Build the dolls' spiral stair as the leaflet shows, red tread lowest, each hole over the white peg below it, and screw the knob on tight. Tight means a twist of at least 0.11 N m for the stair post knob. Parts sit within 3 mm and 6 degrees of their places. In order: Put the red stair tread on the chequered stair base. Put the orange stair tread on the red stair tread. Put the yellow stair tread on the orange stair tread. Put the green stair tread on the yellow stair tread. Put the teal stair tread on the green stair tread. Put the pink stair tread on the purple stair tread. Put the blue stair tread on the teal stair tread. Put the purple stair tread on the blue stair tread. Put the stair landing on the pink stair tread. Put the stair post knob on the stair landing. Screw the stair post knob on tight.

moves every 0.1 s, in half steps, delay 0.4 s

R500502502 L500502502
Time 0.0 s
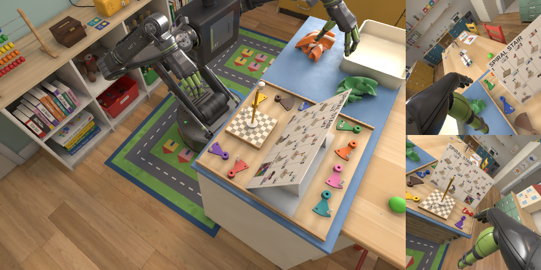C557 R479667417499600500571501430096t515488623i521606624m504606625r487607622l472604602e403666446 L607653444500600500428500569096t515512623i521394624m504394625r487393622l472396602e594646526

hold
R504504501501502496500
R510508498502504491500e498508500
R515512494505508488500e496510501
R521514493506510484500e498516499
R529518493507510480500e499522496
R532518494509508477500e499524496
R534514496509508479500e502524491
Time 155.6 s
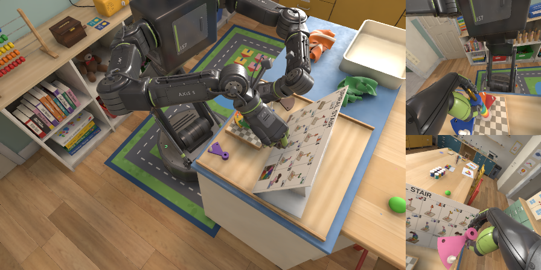C557 R538655349512599512572500431023t516527625i525565626m506565625r490543556l478542551e439620368 L540688415502594533600501491022t516474625i525437626m507437625r490457556l478458551e572645466

L499512504e502494501
L499512504500496500500e502498501
L499512502e500506500
Rt500512497i498494498 L499510502e498506499
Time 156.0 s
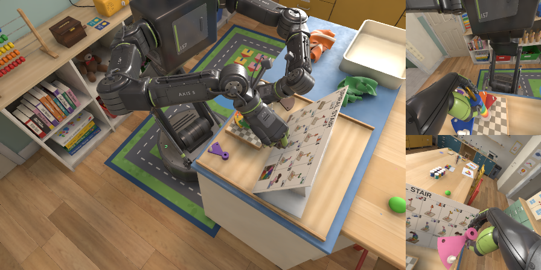C557 R538655349512599512572500431023t516527625i525565626m506565625r490543556l478542551e439620368 L540690415500594533600501497022t516474624i525438626m507437625r490457556l478458551e573647468

L499512504
L499510504
L499510504
hold
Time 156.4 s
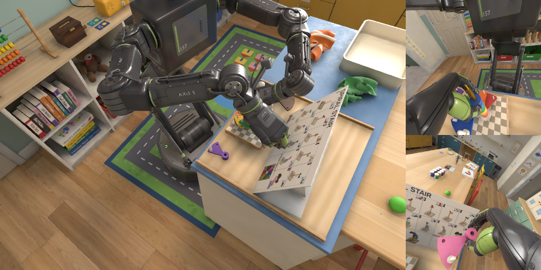C557 R538655349512599512572500431023t516527625i525565626m506565625r490543556l478542551e439621368 L540692415499594533600501500022t515474624i525438626m507437625r490457556l478458551e574647468

hold
Lt500493499i499504499m500503499
L499502504t500499500i500500501m500501500
L499500504t500502500i500498500m500498500
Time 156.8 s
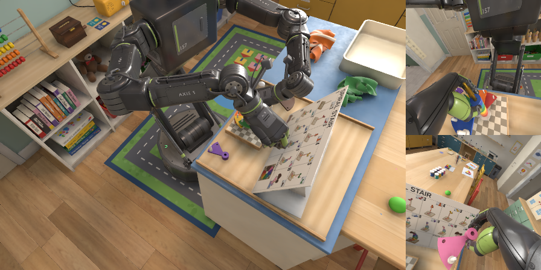C557 R538656349512599512572500431023t515527625i524565625m506565625r490543556l478542551e439621368 L541694415499594533600501500022t516474624i525438626m507437625r490457556l478458551e574648468

Lt500504500i500496500m500496500
L499496502t500509500i500486499m500488500r500501502l500501501
L499490502t500511499i500486499m500486499r500503503l501503503
L500472502t500505500m500490500r500502506l500502505
L500456502i499497500m500497500r500501504l500501503
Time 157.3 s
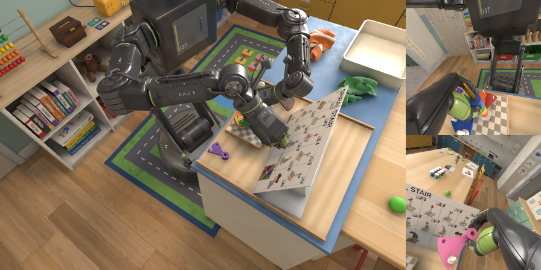C557 R538655349512599512572500431023t515527625i524565625m506565625r490543556l478542551e439621368 L540693415499594533600501500025t515476625i525437626m506436626r490457556l478458551e574648468

L499450502t500498500r500500503l500500502
L499454502r500500502l501500502
L499472502r500500502
Lr500500502
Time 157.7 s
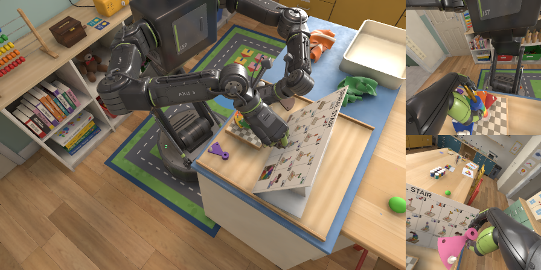C557 R538655349512599512572500431023t515527625i524565625m506565625r490543556l478542551e439621368 L540690415499594533600501499048t515486624i525423625m507422625r490460559l479461554e574646468

Lr500500502l500500502
Lr500500502
L500500500500498500500t500506500i500494500m500494500r500500502l500500502
L498490490500492500500t500508500i500492500m500492500
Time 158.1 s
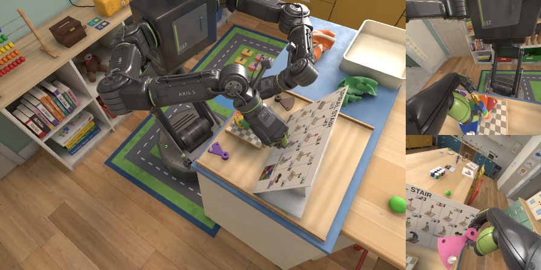C557 R538655349512599512572500431023t515527625i524565625m506565625r490543556l478542551e439621368 L540681415499594533600501500046t515484624i524423626m507423625r490460563l479461557e574642468

L497480478500482500500
L496490466500464500500t500504500e500488498
L494506458500448500500e509496510
L496516458500440498500e515502519
L497518462500438498500e516506523
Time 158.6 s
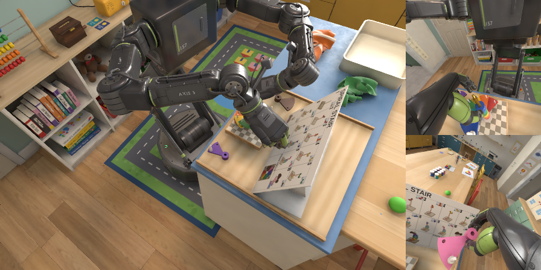C557 R538655349512599512572500431023t515527625i524565625m506565625r490543556l478542551e439621368 L540681414498594533600501501052t515486624i524420626m507420625r490460566l479461559e574642468

L495516464498438500500e521502526
L493518465498440500500
L489518466500440498500
L485520467500438500500
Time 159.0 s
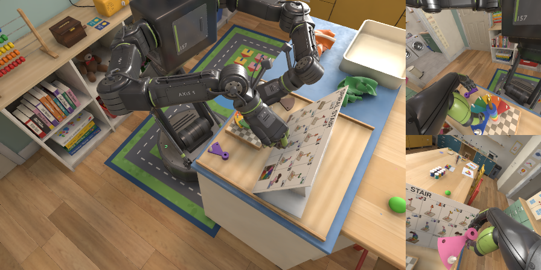C557 R538656349512599512572500431023t515527625i524565625m506565625r490543556l478542551e439621368 L539679406489594532595501531062t515492624i524415626m507415625r490460566l479461559e575641469

L480520468498438500500
L476520471498438499500e507472513
L473518476500438498500e501456504
L470518479500440500500e493442498
